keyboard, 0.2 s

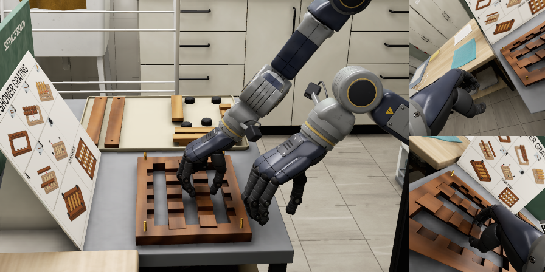R 7 641 1161, -2 100 1, -100 -1 -8, 28, tips 15 24 124, 24 68 125, 6 68 125, -10 42 58, -22 42 52. L 124 520 881, 0 100 0, 98 0 22, 41, tips 15 -19 124, 21 -75 125, 4 -75 125, -12 -75 122, -27 -78 109. Base. Camera 1545, 1 41 91, 100 -2 0

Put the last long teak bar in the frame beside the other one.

R> f1 x15
